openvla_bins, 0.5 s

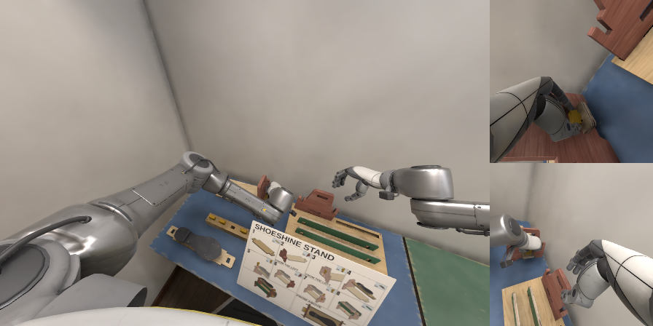R 359 104 602, -15 67 73, -28 -74 61, 42, tips 14 22 134, 24 79 136, 6 80 135, -11 80 131. L 116 177 842, -40 50 77, -41 65 -64, 16, tips 15 -29 134, 17 -72 135, 7 -49 68, -11 -47 60. Base. Camera 804, 0 -70 -71

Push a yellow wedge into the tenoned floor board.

128 128 128 128 128 128 104 128 128 128 128 128 128 128 128 128 128 128 128 128 133 132 128 129 127 2 128 128 128 128 128 128 128 128 128 128 128 128 128 128 128
